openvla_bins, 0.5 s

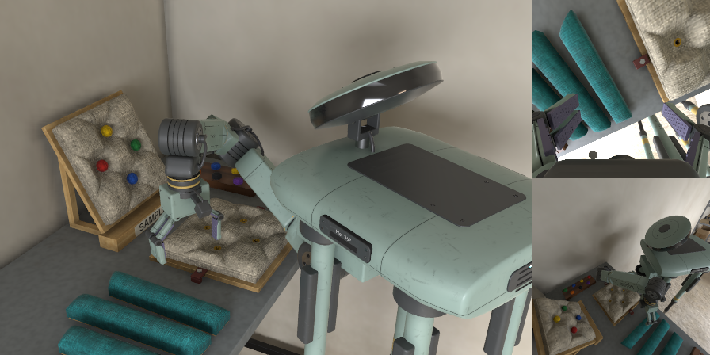R -158 144 1193, 0 89 46, 82 -26 51, 120. Base. Camera 816, 0 -89 -46

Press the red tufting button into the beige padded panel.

137 115 161 128 122 125 170 128 128 128
